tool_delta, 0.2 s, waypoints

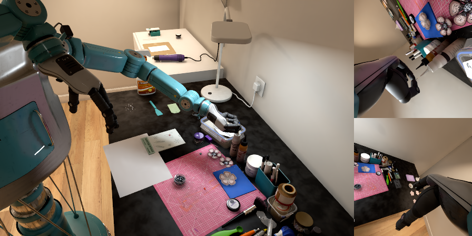R -182 311 419, 0 100 0, 87 0 -50, 96, tips 15 -12 123, 21 106 124, 4 106 125. L 251 583 741, 98 17 14, -13 -9 99, 0, tips 18 -38 106, 19 -53 107, 6 -44 69. Camera 754, 0 60 80, 100 0 0

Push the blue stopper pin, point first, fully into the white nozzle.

R500500500 L501500500t500498499i500501499m500500500
